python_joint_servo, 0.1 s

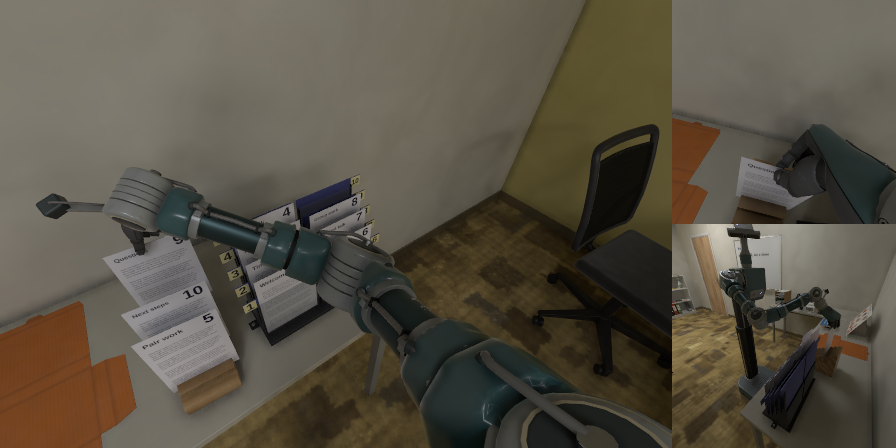R joints 61 12 -53 82 27 -78 66, 678 66 319, 9 30 -95, 99 -16 4, 0, tips 15 39 124, 17 53 126, 6 44 74, -10 40 66, -21 39 60. Torso joints 823. Base. Camera 126 -45 769, 62 -38 -69, -52 -86 0
arm.servo_j([1.058, 0.210, -0.930, 1.432, 0.473, -1.363, 1.151])
arm.gripper.move(0.000)
arm.move_thumb(0.015, 0.039, 0.124)
arm.move_index(0.017, 0.053, 0.126)
arm.move_middle(0.006, 0.044, 0.074)
arm.move_ring(-0.010, 0.040, 0.066)
arm.move_little(-0.021, 0.039, 0.060)
torso.move(0.823)
base.move(0.000, 0.000, 0.000)

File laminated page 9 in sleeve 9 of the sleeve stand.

arm.servo_j([1.064, 0.209, -0.926, 1.433, 0.478, -1.371, 1.148])
arm.move_thumb(0.015, 0.043, 0.124)
arm.move_index(0.017, 0.049, 0.125)
